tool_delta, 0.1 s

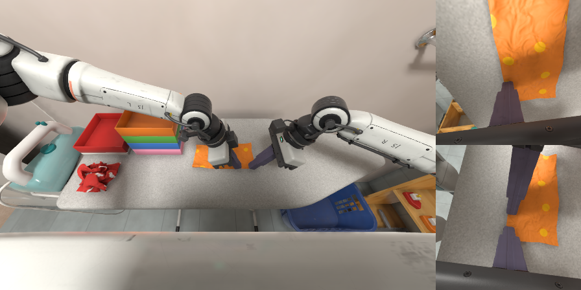R 121 445 228, -43 90 0, 0 -1 100, 0. L 66 444 229, 42 91 0, 0 0 100, 0. Base. Head 0 55. Camera 1343, 0 82 57, 100 0 0

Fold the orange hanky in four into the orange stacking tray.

R501500504500500500501 L500500500 B500500500 E500500
